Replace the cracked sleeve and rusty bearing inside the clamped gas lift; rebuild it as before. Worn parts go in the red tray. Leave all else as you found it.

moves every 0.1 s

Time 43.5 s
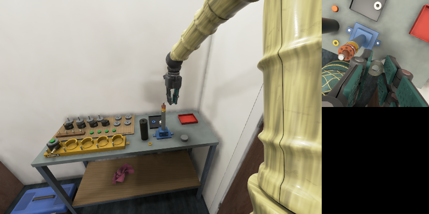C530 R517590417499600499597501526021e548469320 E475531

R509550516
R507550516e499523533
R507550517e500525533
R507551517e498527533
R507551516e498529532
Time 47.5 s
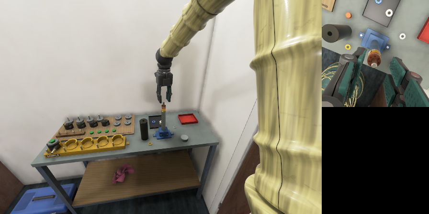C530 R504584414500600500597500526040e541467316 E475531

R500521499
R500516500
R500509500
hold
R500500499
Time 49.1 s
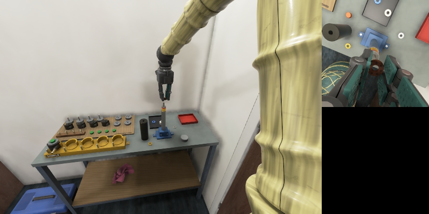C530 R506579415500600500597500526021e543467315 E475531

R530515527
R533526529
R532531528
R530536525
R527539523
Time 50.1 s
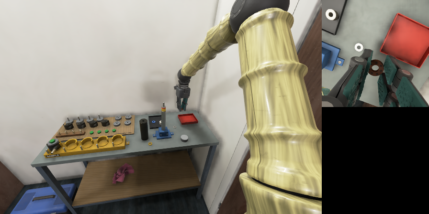C530 R537617442500600499597500526021e557491345 E475531

R524541520
R521535518
R516528514
R508515507
R502504502
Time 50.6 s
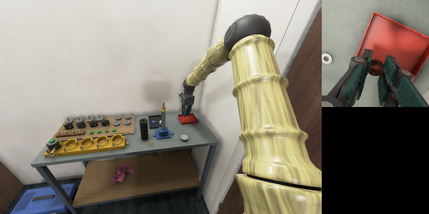C530 R547634450500600499597500526021e561503355 E475531

hold
R499498499
hold
hold
R504511503
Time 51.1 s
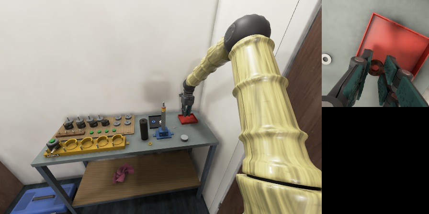C530 R547634450500600500597500526021e561503355 E475531

R507523507
R507530506
R504529503
R500520500
R499511499
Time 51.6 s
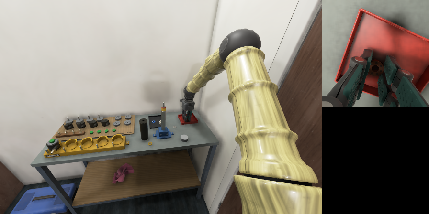C530 R550647452500600499597500526021e562512361 E475531

hold
hold
R500500500
hold
R499500500500500500515
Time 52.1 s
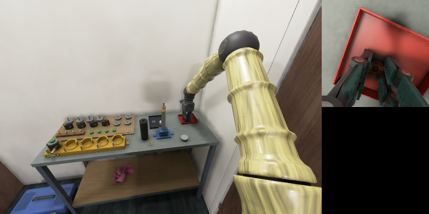C530 R550648452500600500597500526021e562513361 E475531

hold
hold
hold
R500497499
R500487499
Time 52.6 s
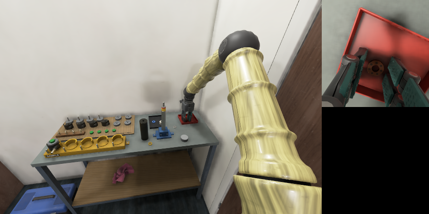C530 R550648452500600500597500526036e562512361 E475531

R499476499501500500504
R494466495
R489461490
R482458485
R477457480
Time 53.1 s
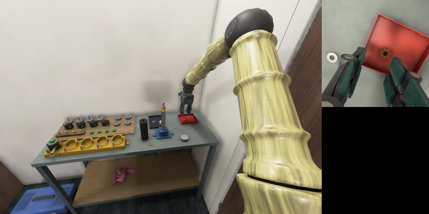C530 R544628448500600501597500526040e560500353 E475531

R475456478e491469475
R474456478e492471474
R474457478e490472474
R474457478e489473474
R474457478499500500500e490475473
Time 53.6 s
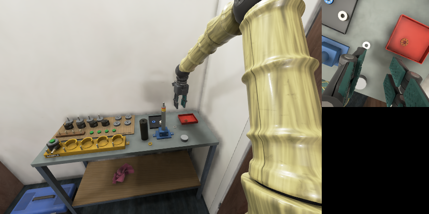C530 R530605436500600501597500526040e555484338 E475531

R474457478e490477473
R474458478e490478472
R473459477e490479472
R470464474e488481472
R467470472e486483473
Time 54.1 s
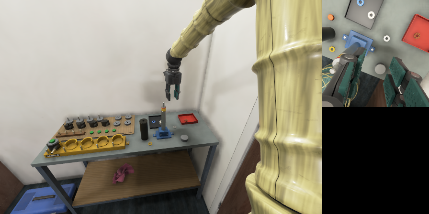C530 R515583423500600501597500526040e548471322 E475531

R468481473e485487478
R472493477e487491485
R480506484
R488517490
R494525496
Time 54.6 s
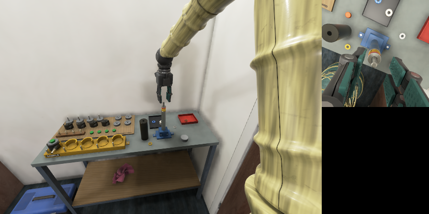C530 R504585414500600500597500526040e541467315 E475531

R498528499
R500525500
R500519500
R500510499
hold
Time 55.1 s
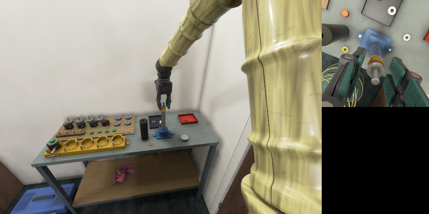C530 R503595414500600500597500526040e540470320 E475531

hold
R500499499500500500473
hold
hold
hold
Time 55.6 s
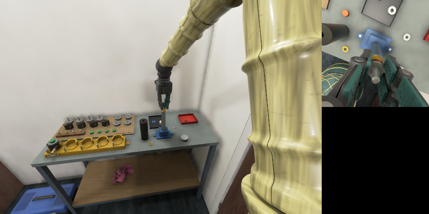C530 R504595413500600500597500526021e540470320 E475531

hold
hold
R499489500
R500478500
R500472499
R501473500
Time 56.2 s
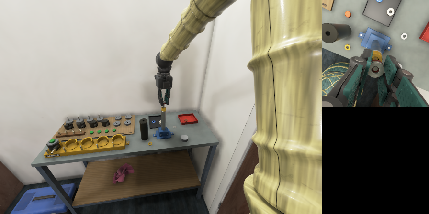C530 R504585414500600500597500526021e541468317 E475531

R505477502
R511483503
R520496505
R527509508
R532524510
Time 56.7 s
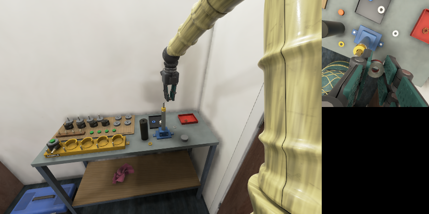C530 R512582416500600500597500526021e546467315 E475531

R534535509
R528544507
R520548506e508516524
R514551504e504518526
R511552503e501519526
